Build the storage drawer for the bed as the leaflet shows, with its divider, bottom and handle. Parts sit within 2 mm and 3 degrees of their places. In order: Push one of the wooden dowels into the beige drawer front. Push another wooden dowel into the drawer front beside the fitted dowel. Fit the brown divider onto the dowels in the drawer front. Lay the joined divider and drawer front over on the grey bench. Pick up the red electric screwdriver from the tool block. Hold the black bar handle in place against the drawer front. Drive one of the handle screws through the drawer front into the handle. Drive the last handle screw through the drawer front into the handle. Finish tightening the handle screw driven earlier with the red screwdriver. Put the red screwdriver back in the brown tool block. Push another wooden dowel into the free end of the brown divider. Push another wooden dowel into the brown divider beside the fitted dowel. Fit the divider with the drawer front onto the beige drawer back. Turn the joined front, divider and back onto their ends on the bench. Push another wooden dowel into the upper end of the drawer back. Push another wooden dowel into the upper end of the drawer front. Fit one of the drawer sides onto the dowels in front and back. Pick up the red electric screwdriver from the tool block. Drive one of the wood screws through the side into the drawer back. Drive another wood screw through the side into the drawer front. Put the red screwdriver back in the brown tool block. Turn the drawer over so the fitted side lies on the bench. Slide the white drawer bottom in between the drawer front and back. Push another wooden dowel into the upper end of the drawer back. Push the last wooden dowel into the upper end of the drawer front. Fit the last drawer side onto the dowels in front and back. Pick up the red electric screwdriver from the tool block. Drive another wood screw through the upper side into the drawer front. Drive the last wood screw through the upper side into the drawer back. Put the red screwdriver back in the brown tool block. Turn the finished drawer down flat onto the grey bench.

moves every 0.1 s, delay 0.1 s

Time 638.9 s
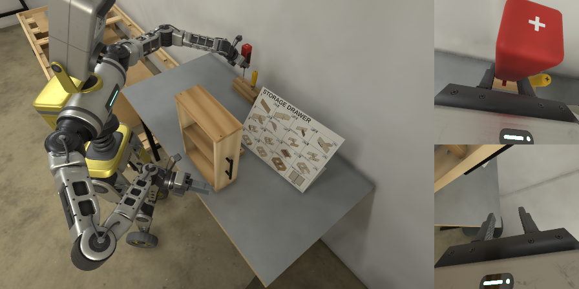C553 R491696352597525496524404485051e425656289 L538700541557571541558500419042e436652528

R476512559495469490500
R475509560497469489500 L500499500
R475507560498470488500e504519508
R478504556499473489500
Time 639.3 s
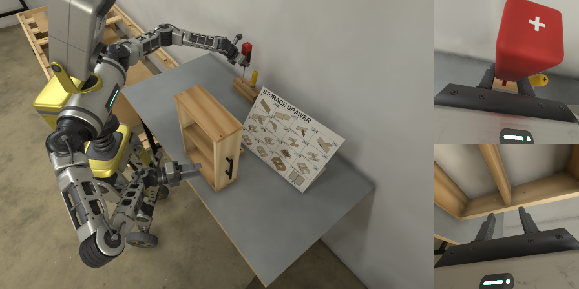C553 R480701378592510538511401499051e427663292 L538699541557571541558500419042e436652528

R484501550500477490500
R497499540501485493500
R508499528501492496500
R511498517
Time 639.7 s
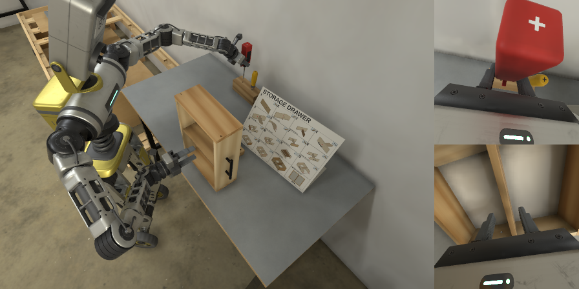C553 R478701395581500559500400500051e433668299 L538699541557571541559500419042e436652528

R509499509e511499508
R505500503
R503500500
hold
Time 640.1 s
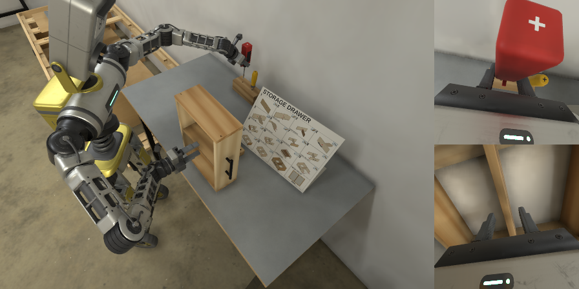C553 R480701398580500559500400500051e436668301 L538699541557571541558500419042e436652528

hold
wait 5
R503500502
R507500506
R514500511
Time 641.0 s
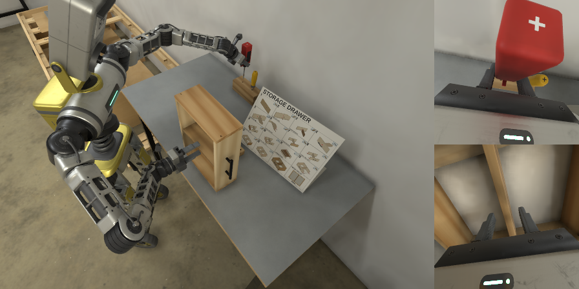C553 R482701399580500559500400500051e437668302 L538699541557571541558500419042e436652528

R519500514
R522500516
R521500515
R516500512
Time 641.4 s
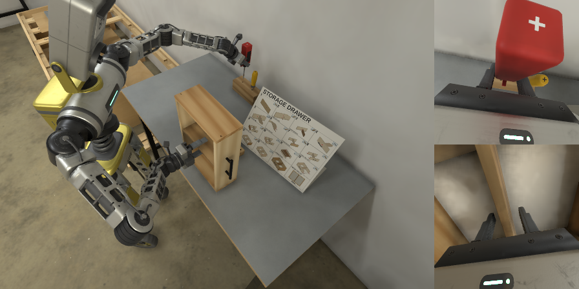C553 R490701405580500559500400500051e441669306 L538699541557571541559500419042e436652528

R510499507e509497509
R505500503e505498505
Re502499502
R500500500500500499500
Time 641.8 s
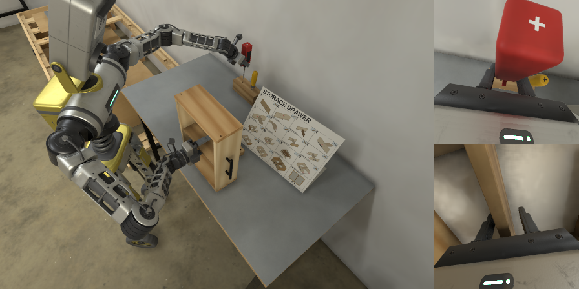C553 R494701407580500559500400500051e444669310 L538699541557571541558500419042e436652528

R499499500500500499460
R499500500500500500460
R500500500500500500460
R500500500500500500482
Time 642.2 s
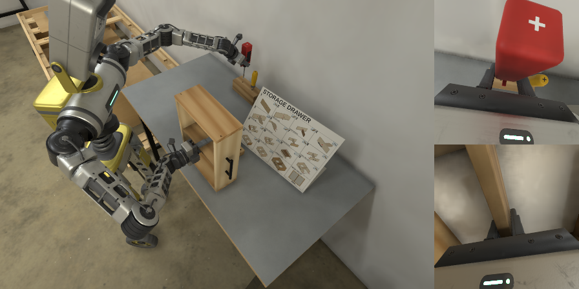C553 R494701407580500559500400500015e445669310 L538699541557571541558500419042e436652528

hold
hold
L493500494500504502500
L484500486500509506500
L473501475501516511500
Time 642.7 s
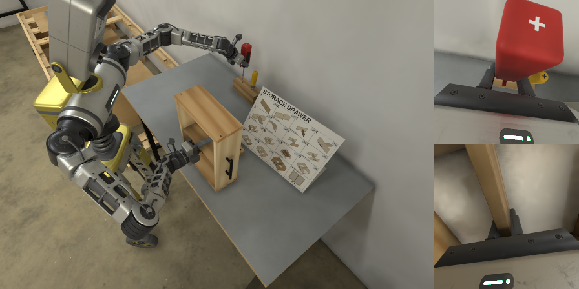C553 R494701407580500559500400500015e444669310 L535699538557573538553502415042e433651529

L466502464501522515500
L463504457500527517500
L465503455500530517500
L468503454499532516500
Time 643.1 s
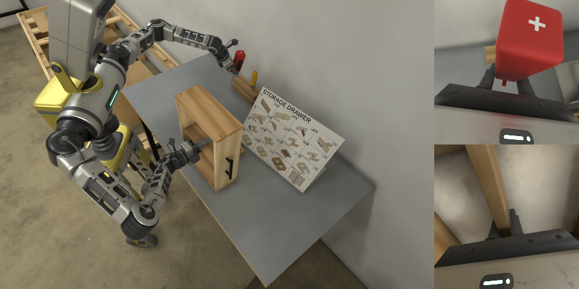C553 R494701407580500559500400500015e444669310 L522701524550584521523511403042e427648533

L470502453498533514500
L473502452497533512500e497494502
L477502452496533510500
L481501451494534508500
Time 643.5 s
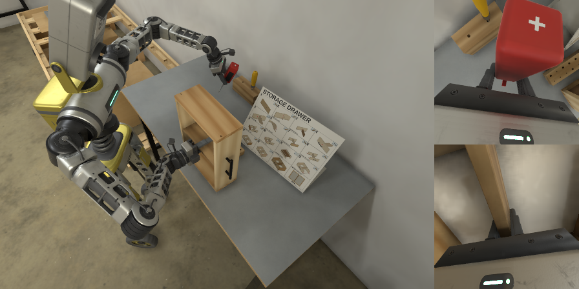C553 R494701407580500559500400500015e445669310 L509702502536593495468507405042e424646534

L483501451493535507500
L487501451493534505500
L491501451491534503500
L494500451490533501500
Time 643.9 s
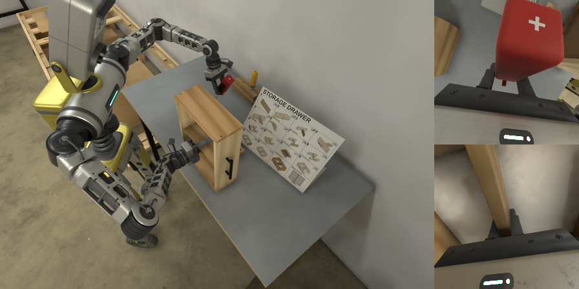C553 R494701407580500559500400500015e444669310 L503703481519594471426494433042e429648531

L497499452489533500500
L501499451488533498500
L504499452486532496500e528511481
L507499452485531495500
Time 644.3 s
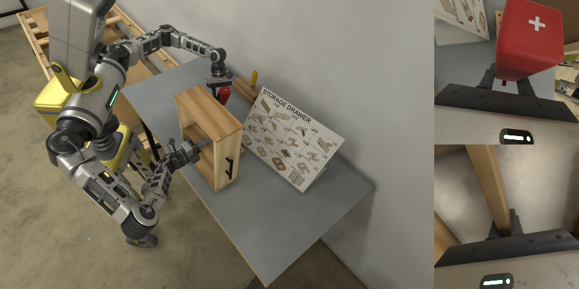C553 R494701407580500559500400500015e445669310 L503703460501586450403488477042e440653525

L511498452484529494500
L514500455484526493500
L514503461485522493500
L511508473490515495500
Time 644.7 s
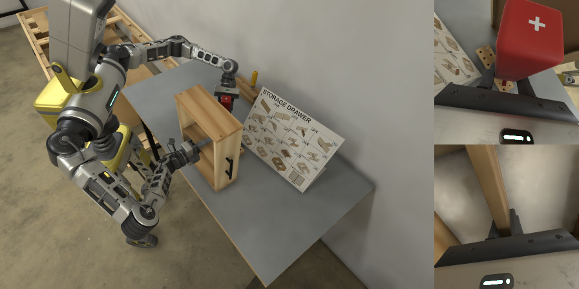C553 R494701407580500559500400500015e445669310 L509704441485574434402496518042e453660512

L507512484495508497500
L504511493498503498500
L502507498
L500503500
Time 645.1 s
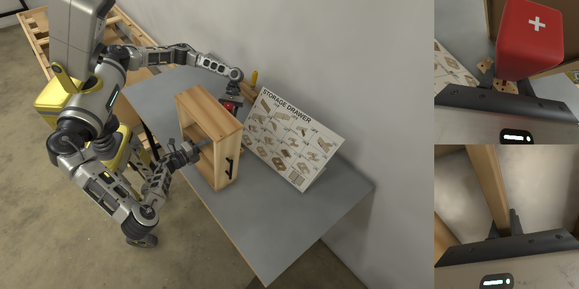C553 R494701407580500559500400500015e445669310 L511708437483571432403500525042e456664506

hold
hold
hold
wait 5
L501500498499500501500
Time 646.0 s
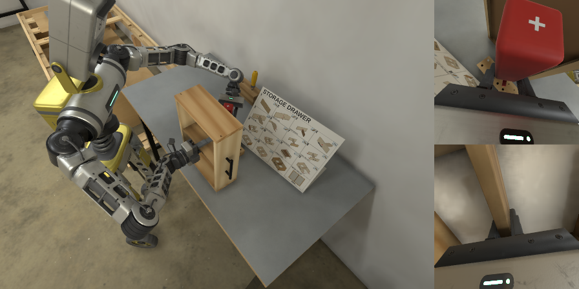C553 R494701407580500559500400500015e445669310 L511709437483571432403500525042e456664507

L502501495
L502502491
L503503488499500500500
L504504487
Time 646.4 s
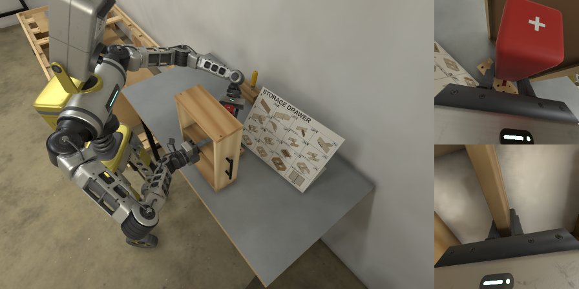C553 R494701407580500559500400500015e445669310 L512710433482570431403500525042e457665504

L504504489499500500500e506500491
L502504493
L501504497
L500505499
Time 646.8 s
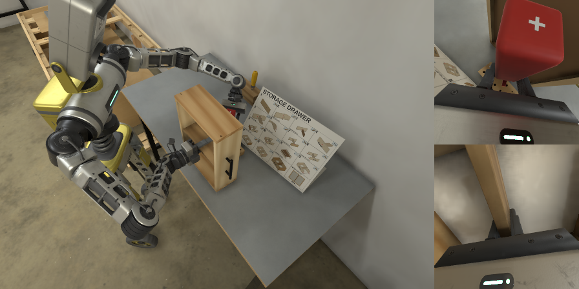C553 R494701407580500559500400500015e445669310 L513712430482570430403500525042e459666501

L500504500
L500504500500500500500
L500504500501500500500
hold
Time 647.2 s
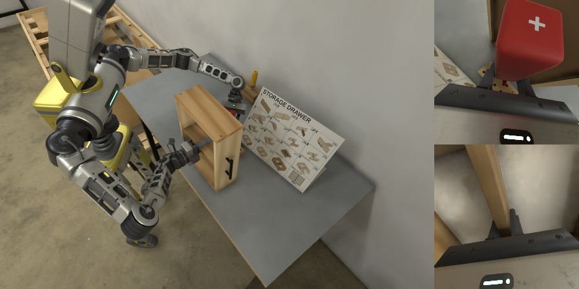C553 R494701407580500559500400500015e445669310 L513713430482569430403500525042e459666501

hold
hold
hold
L499501500
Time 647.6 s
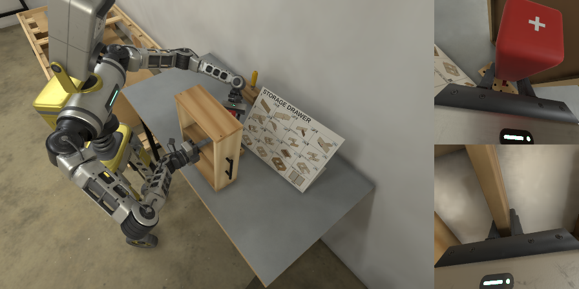C553 R494701407580500559500400500015e445669310 L513713430482570431403500525042e459666501

L499497500
L499489501499500500500
L500479501499500500500
L500473502
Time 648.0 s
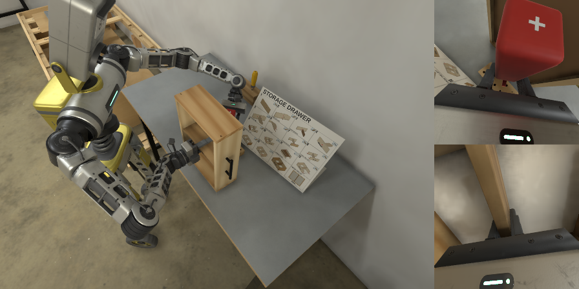C553 R494701407580500559500400500015e444669310 L513709430482570430403500525042e459664502

L500469506
L500464516
L501459525499499500500e495480516
L501454532499498500500e492478519
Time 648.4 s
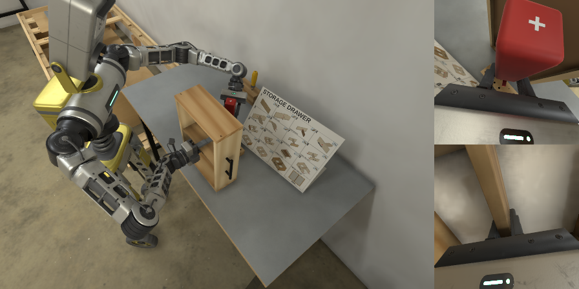C553 R494701407580500559500400500015e444669310 L513694436482569430403500524042e458658506

L500450535499498500500e492478518
L499448535499498500500e492478516
L499446532499498500500
L498444529499498501500
